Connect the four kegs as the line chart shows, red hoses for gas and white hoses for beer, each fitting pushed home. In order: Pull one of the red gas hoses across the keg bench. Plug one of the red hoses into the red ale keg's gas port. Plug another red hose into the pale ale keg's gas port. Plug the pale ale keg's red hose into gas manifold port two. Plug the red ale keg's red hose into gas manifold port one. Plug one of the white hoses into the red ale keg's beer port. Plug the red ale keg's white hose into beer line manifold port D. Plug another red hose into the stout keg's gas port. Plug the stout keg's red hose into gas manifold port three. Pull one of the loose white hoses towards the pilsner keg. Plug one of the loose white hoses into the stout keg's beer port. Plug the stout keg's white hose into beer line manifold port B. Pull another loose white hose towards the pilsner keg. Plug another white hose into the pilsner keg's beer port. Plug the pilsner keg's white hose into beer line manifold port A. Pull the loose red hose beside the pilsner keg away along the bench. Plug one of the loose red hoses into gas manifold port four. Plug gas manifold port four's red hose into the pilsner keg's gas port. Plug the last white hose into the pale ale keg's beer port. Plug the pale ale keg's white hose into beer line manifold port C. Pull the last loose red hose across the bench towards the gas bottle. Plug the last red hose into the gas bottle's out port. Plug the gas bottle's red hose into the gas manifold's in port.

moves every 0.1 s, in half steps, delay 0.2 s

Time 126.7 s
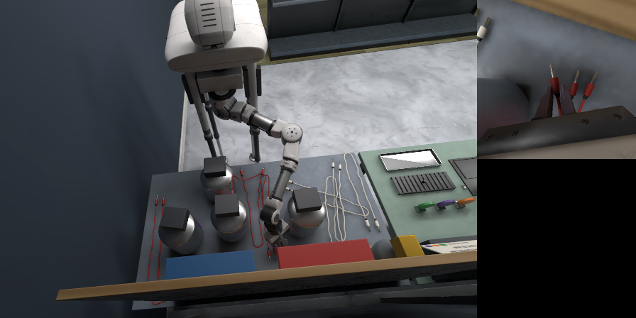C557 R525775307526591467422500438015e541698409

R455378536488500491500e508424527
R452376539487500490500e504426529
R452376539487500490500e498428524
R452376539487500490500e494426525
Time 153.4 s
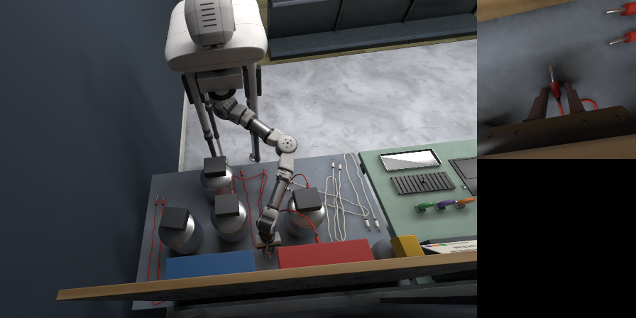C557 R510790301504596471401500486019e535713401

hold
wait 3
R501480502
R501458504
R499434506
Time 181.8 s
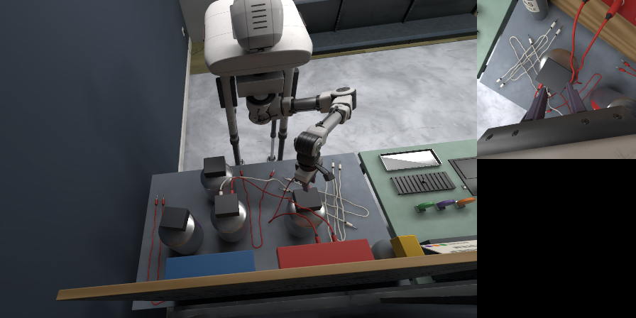C557 R556699343516598487439499421037e591666426

R634502475501482502500
R632508476501482502500
R630520477503482500500e504518492
R620546477502484499500e506524491
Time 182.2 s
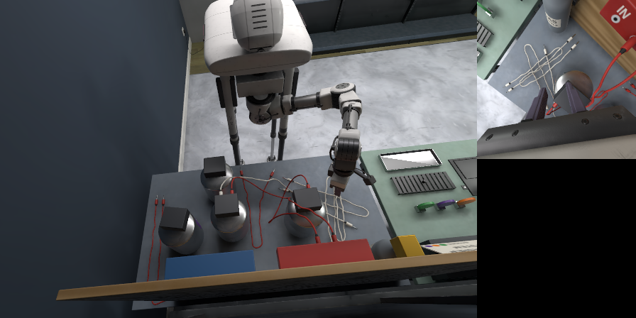C557 R586700338515598491451499413037e592668429

R603574480500486500500e510538490
R574602485500490500500e514554495
R547622490500494500500e514562499
R521632492e514566505
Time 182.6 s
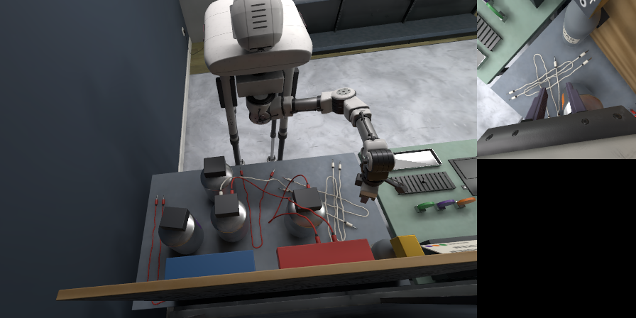C557 R604712335515599493459500409037e594675427

R506636495e512566509
R502636499e509574506
R500636500e507584502
R502634499e502582503
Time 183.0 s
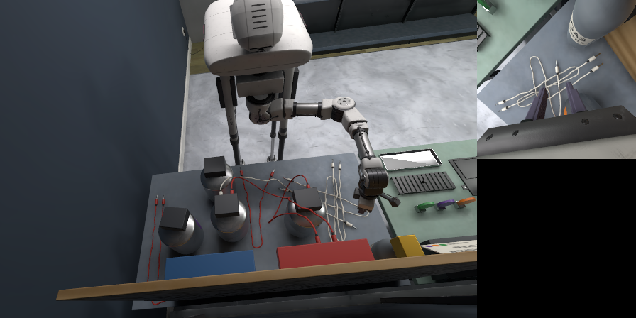C557 R607740334515599493460500409037e596689428

R502630499e499570498
R504618499e496560495
R503600498e495548494
R503574498
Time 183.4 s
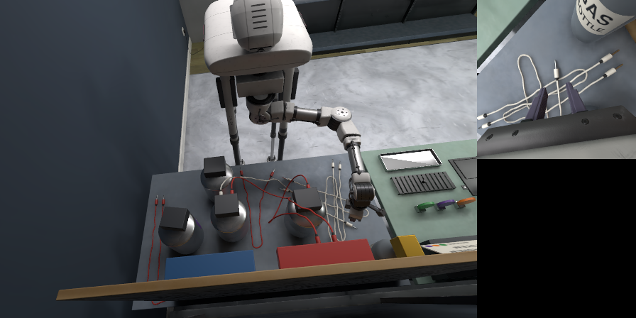C557 R607766333515599493460500409037e596704428

R502550499
R502524499
R500508500
hold
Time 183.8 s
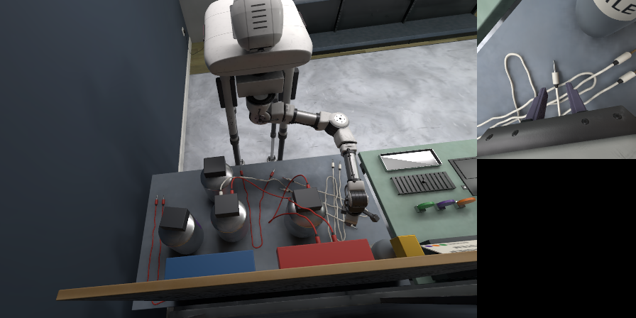C557 R608777333515599493460500408037e595710427

hold
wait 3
R504516499502508499500
R510534500502514499500
R510550500500516500500
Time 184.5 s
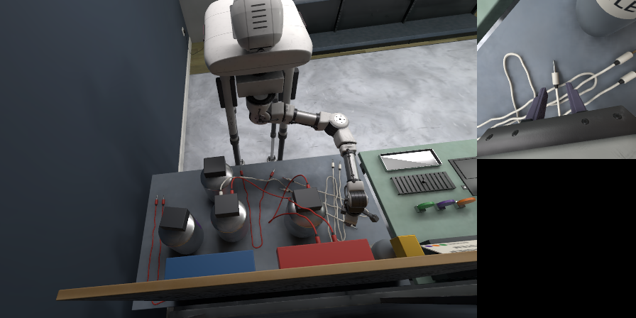C557 R608777333515599493459500409037e595710427

R510550500499514498500
R509544498e496516495
R506536495
R503522498
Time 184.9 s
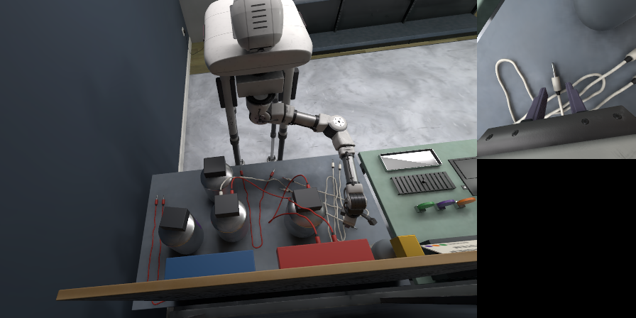C557 R610787333515598491450500413037e594715427

hold
R500500500500500500464
hold
hold
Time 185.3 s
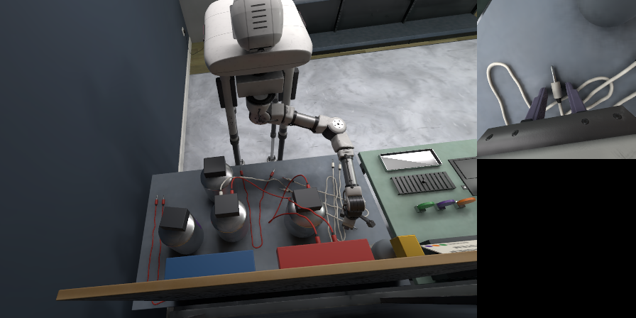C557 R611790332516598491450500414037e594716426

hold
hold
hold
hold
hold
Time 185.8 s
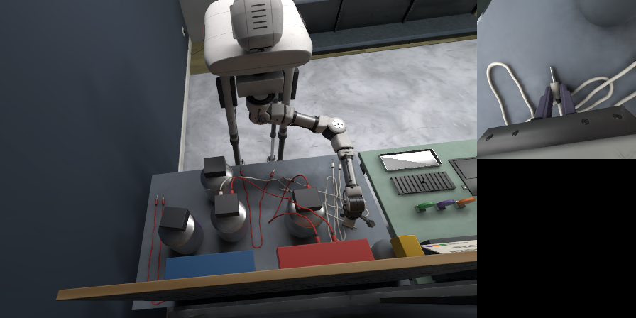C557 R611790332515598491450500414015e594716426

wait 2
R498474501
R498446501
R498414501e510456513
R497398502499500498500e511444514
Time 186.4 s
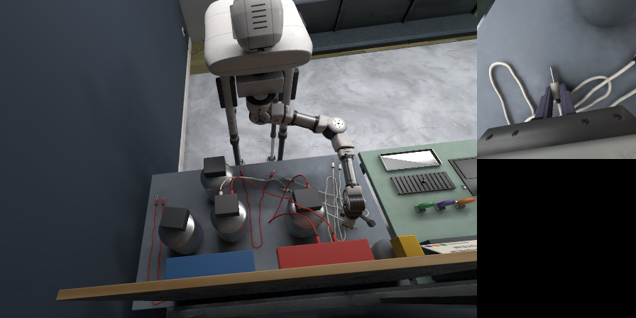C557 R610785332516598491450500413015e594713427

R501376502494500492500e511434522
R502360503492500486500e509428526
R504346502490500483500
R504342502490500480500e502420523
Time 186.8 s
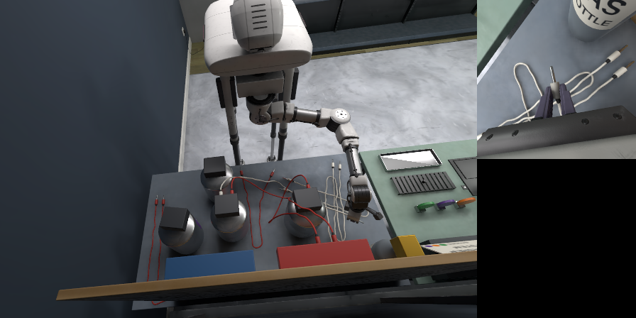C557 R610761333521597488450500414015e597701431

R506340501490500480500e498416517
R504338502490502480500e493414518
R494340505488502481500e490420520
R476344508488504481500e488426524
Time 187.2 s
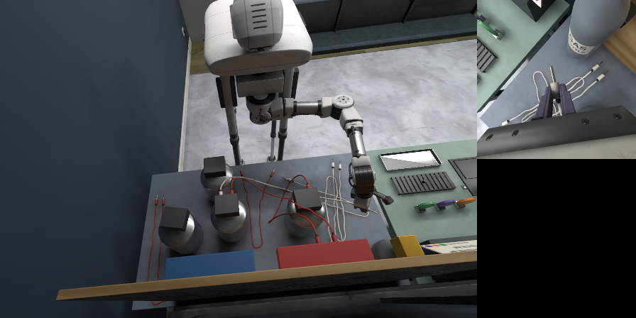C557 R611729333534592480449500414015e596684435

R439368516490508483500e486434525
R401396522491514484500e486444525
R369438528493516490500e488458521
R353470530496518495500e491472512
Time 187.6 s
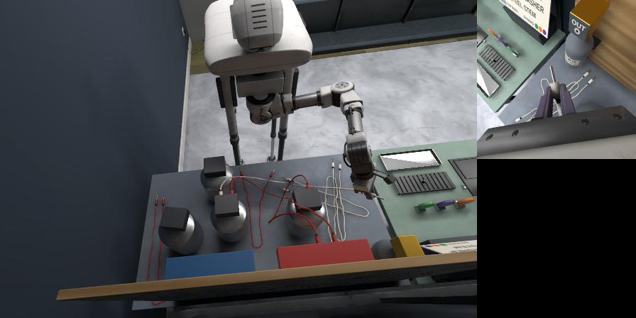C557 R600701337544585471444500417015e594670440

R345494534499520498500e493482498
R342500533500520500500e492480483
R340502533500520500500e490474470
R340502533500520500500e485468456
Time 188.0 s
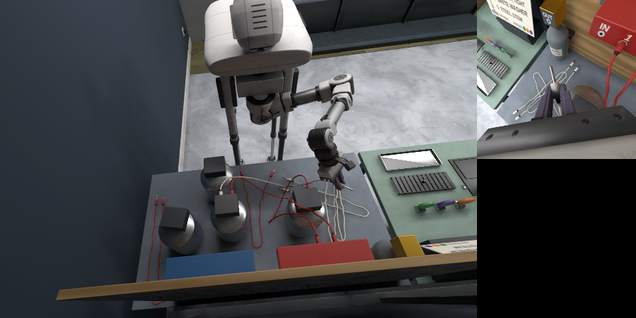C557 R570697344542583463434500425015e592665441

R340502533500520500500e480464443
R340502533500520503500e470458430
R338502534500520503500e461458412
R338502534500520500500e457474382
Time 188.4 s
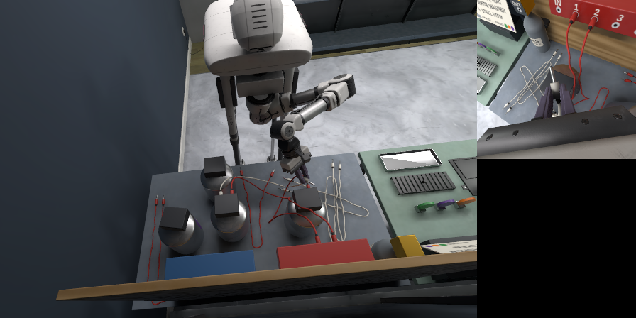C557 R538697351538582457424500435015e588657430

R338502534500520500500
R340502533500520500500
R337500530501520502500
R334500522502520503500e380456383
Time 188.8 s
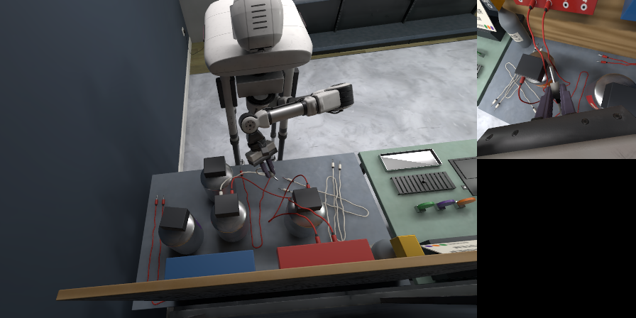C557 R506697358533581451416501445015e575648407

R333502508504520505500e371486372
R335504494506522505500e366512371
R336504475510522507500e367546372
R342504459513520508500e370570383
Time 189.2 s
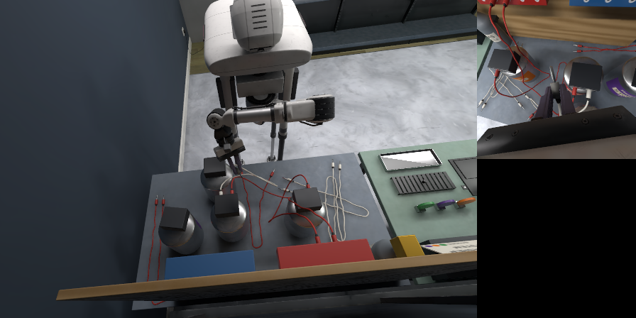C557 R473697360524582449409501458015e549643383

R357512430516522508500e388570411
R377516402518524507500e414554442
R409522376518522507500e443550460
R439526358516522505500e460552467
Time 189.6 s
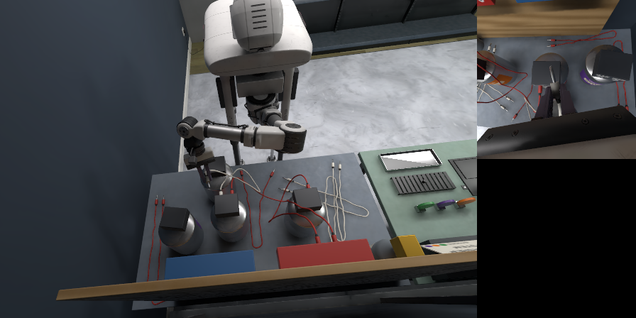C557 R442699345512589457404501474015e526655365

R465530346516522505500e471554472
R479532346514520505500e469550476
R489536356511516504500e467546480
R495540374507512502500e464540482
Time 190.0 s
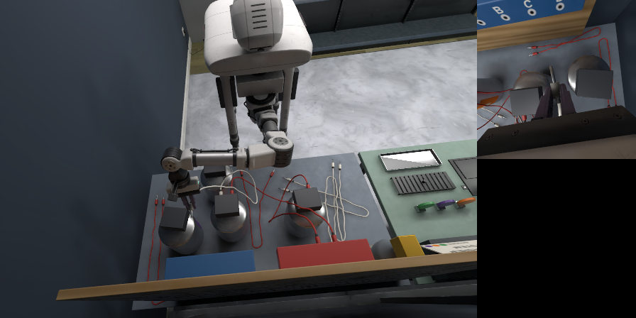C557 R435704319505594466401501486015e518665359

R501536404e470530487
R505530436500502500500e481522492
R505518466e492512496
hold
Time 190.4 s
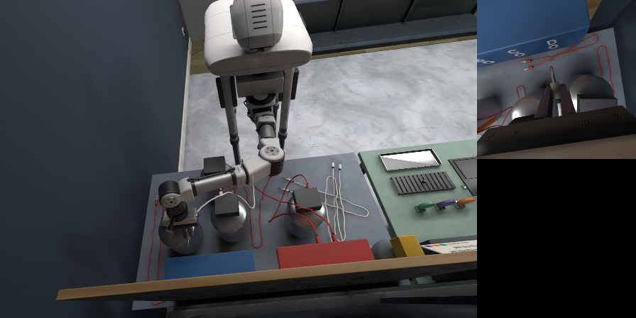C557 R434710299503595469400500491015e512672357

hold
hold
hold
hold
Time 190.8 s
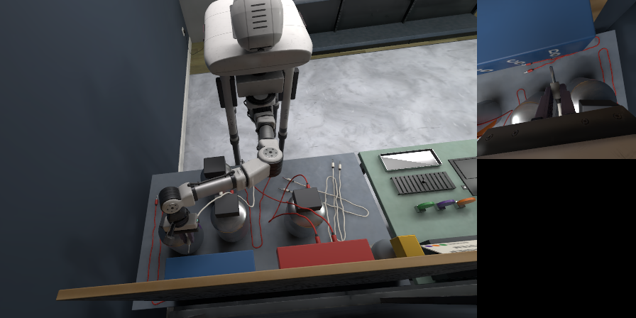C557 R434711298503595469400500491015e512672356

hold
R499500498
R492498493
R484496489500502500500
R485494486
R490496487
R498498487
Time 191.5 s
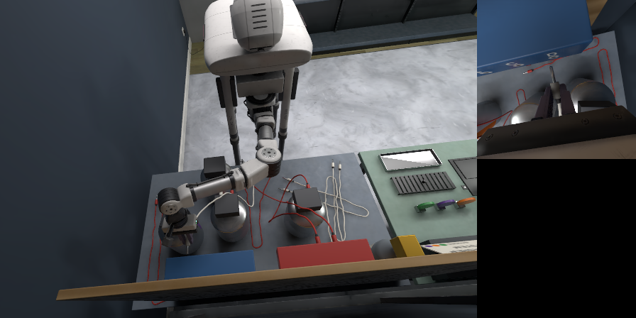C557 R432711296502595469400500492015e509672356

R502500486
R501500484
R500500487
R500500493
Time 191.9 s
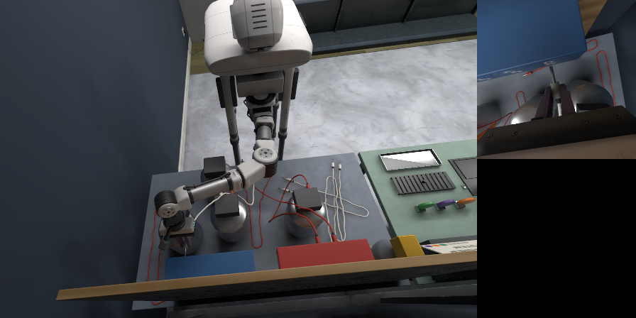C557 R432710293502595469400500492015e507673356

hold
hold
hold
R500500497
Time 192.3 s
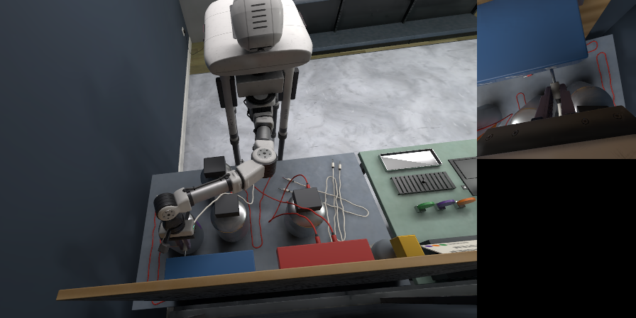C557 R432710292502595469400500492015e506673356

R501500492
R502500483
R502500473
R504500465
R504502465
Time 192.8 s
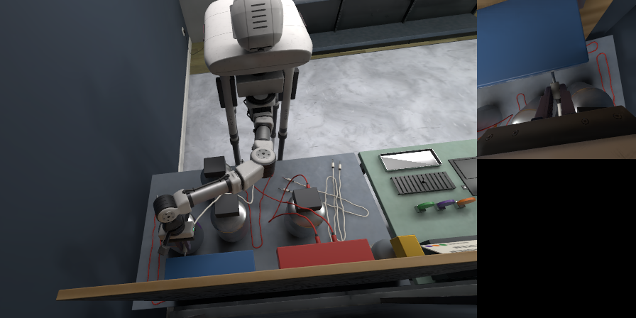C557 R432710290502595470400500493015e504673356

R503502468
hold
R501502492
hold
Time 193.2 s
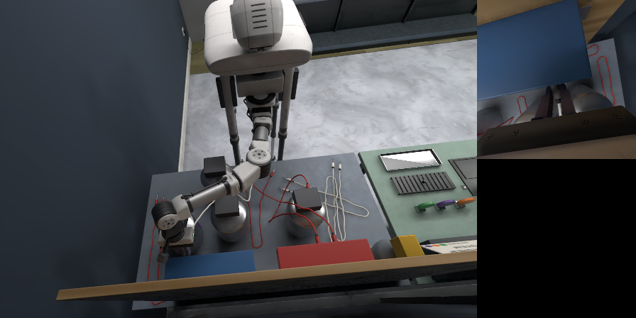C557 R432710286502595470400500492015e501674356

hold
R501502492497500500516
R501502494
hold
hold
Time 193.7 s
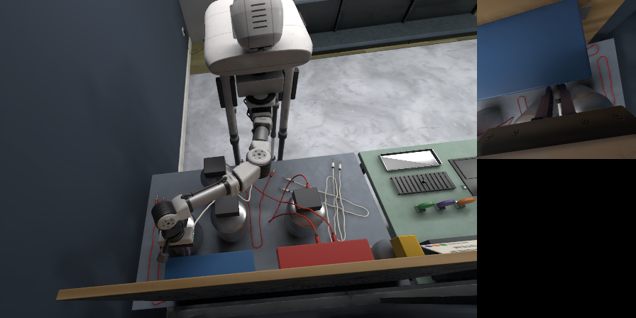C557 R432710286503595469400500492020e502674356

hold
hold
hold
hold
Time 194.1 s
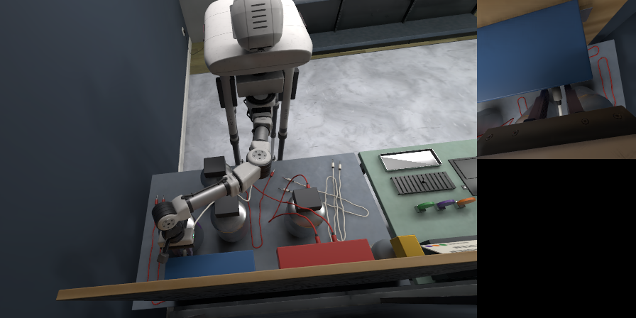C557 R432711285503595469400500492031e502674356

R500480513e505484504
R496460525500504500503e509472508
R486442538501514502500
R477442542501526502500
R464460545500542500500
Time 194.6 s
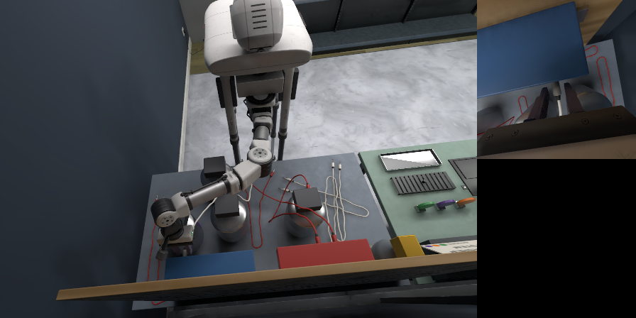C557 R432705288502595469400500494031e503670357

R456482545500554500500
R450496547500560500500e509504498
R450498547500562500500e502504496
R450498547500562500500e500508497
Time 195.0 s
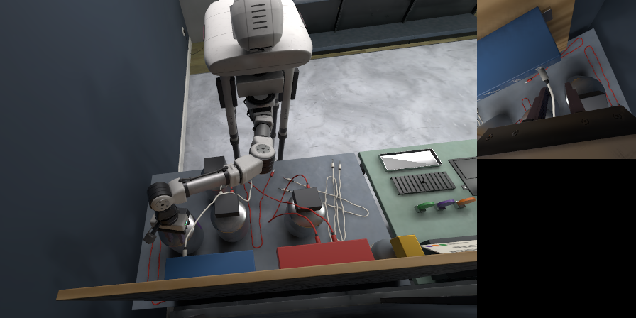C557 R424699298492595470403500525034e505669357

R450500547502562499500e496512498
R452502549502562499500e490514497
R453500550502560499500e485514496
R453500550501560502500e482514496
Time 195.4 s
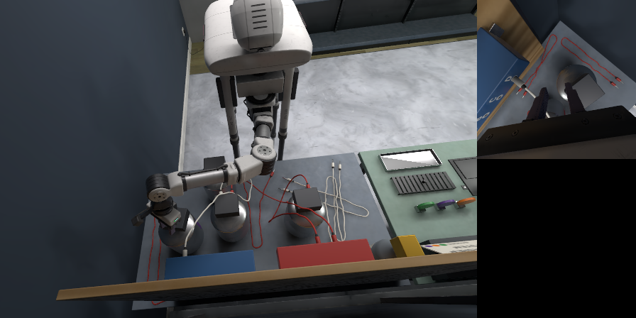C557 R414698307480595476423500564034e504670357

R453500550500560500500e478516497
R453502550500562500500e473514498
R453500550500562500500e467510500
R454500549500560500500e466510501
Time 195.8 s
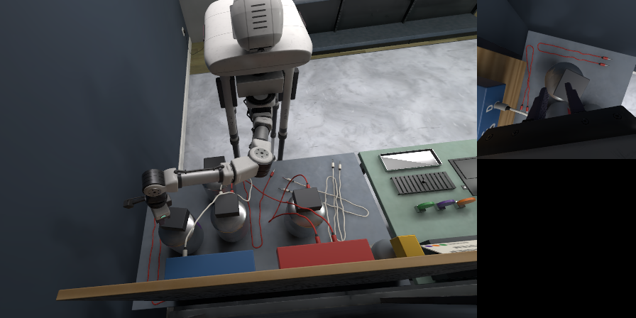C557 R405698318472595487457500590034e500673356

R456500551500560500500e458512501
R456500551500562500500e455508504
R456502551500562500500e449510506
R456500551500560500500e447504510
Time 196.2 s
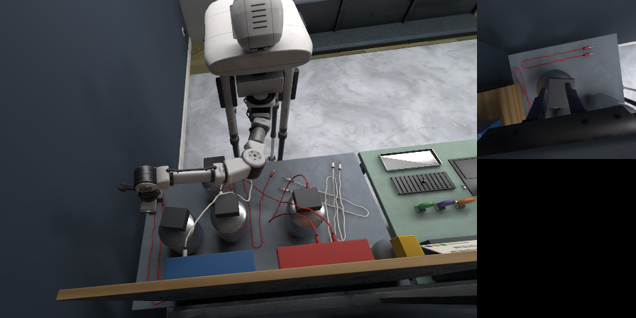C557 R396698328470595500499500600034e492675357

R456500551500560500500e444504512
R457500550500560500500e442500516
R458500551500562500500
R459502548499562498500
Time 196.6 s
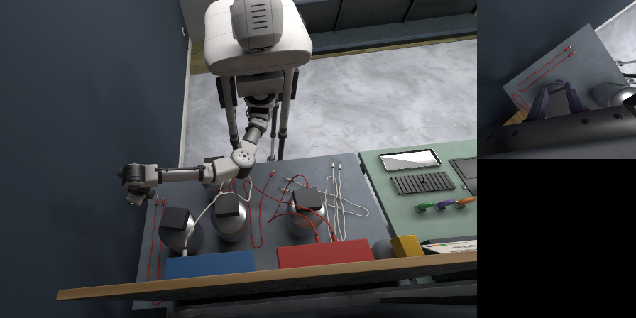C557 R387698339472595512541500591034e481676359

R459500548499562498500
R459506548500560500500
R460512550498560501500
R459530548498560501500
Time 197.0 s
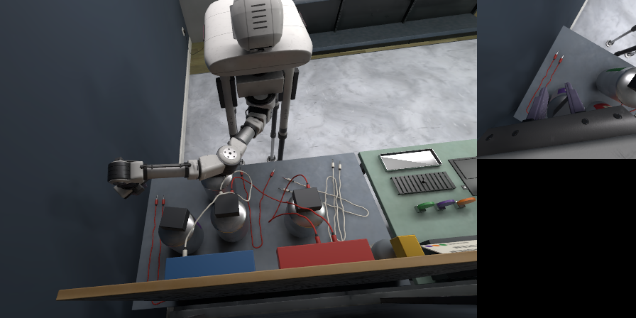C557 R378698349481595523576500565034e467676365

R460550547499560498500e439512536
R466586541499552498500e458532521
R473614530500542500500e476554508
R485634516500524500500e498570491
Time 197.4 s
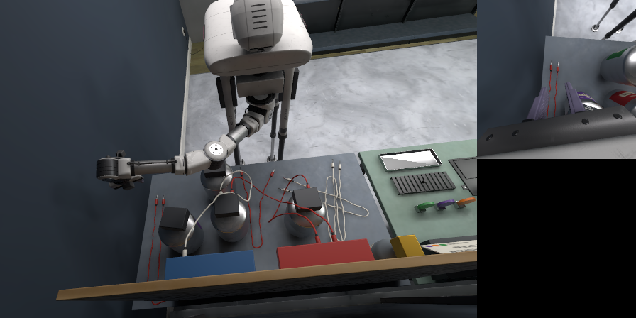C557 R370706358492596528596500529034e455680371

R493640508500510500500
R498640504498504501500
R498642501
R498640501e509568496
